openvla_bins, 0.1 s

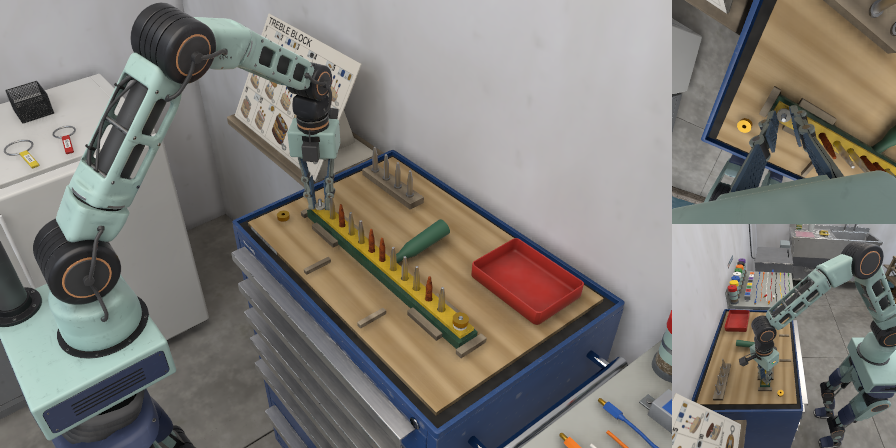R -35 -54 1411, 6 78 63, 99 6 -16, 23. Base. Camera 905, -6 -78 -63

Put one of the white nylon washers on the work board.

128 125 125 129 136 135 0 128 128 128
